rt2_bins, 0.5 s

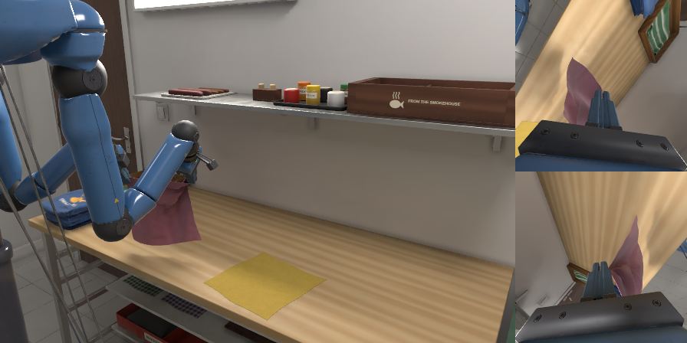R 475 -168 290, 46 36 -81, -83 -14 -54, 2. L 370 31 285, 56 17 -81, 72 37 58, 2. Base. Camera -509 -1057 724, 80 51 -30, 53 -84 -2

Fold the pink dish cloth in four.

0 137 137 124 134 126 159 253 140 137 147 135 124 123 255 128 128 128
